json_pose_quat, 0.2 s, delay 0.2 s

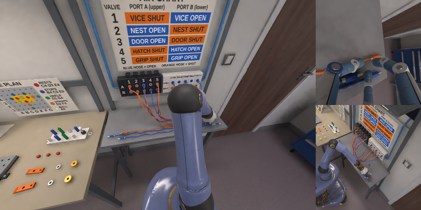R 466 -333 39, 35 -60 -72, -56 -75 36, 22, tips 0 -19 147, 16 10 147, -16 9 147. Base. Head -10 41. Camera 23 137 617, 74 -13 -66, -18 -98 0
{"arm": {"position": [0.466, -0.333, 0.039], "rotation": [0.267, 0.896, -0.235, 0.264], "gripper": 0.022, "thumb": [0.000, -0.019, 0.147], "index": [0.016, 0.010, 0.147], "middle": [-0.016, 0.009, 0.147]}, "base": [0.000, 0.000, 0.000], "head": [-0.176, 0.717]}

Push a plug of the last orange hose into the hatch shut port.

{"arm": {"position": [0.480, -0.356, 0.020], "rotation": [0.265, 0.898, -0.227, 0.267], "middle": [-0.016, 0.009, 0.146]}}
